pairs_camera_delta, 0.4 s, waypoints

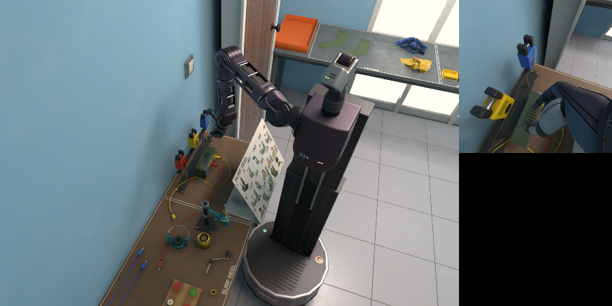R -100 -74 1624, -62 71 35, 26 -24 94, 15, tips 13 20 105, 13 59 106, 5 37 62, -8 34 55, -18 33 50. Base. Camera 1373, 2 -67 -74

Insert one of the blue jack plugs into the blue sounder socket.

position x=-1 y=+1 z=-1 rotation rx=+0.1 ry=+0.0 rz=+0.0 grip=+1 thumb thumb_x=+0 thumb_y=+0 thumb_z=+0 index index_x=+0 index_y=+0 index_z=+0 middle middle_x=+0 middle_y=+0 middle_z=+0 ring ring_x=+0 ring_y=+0 ring_z=-1 little little_x=+1 little_y=+0 little_z=+0 | base forward=+50 left=+11 turn_left=+0.0
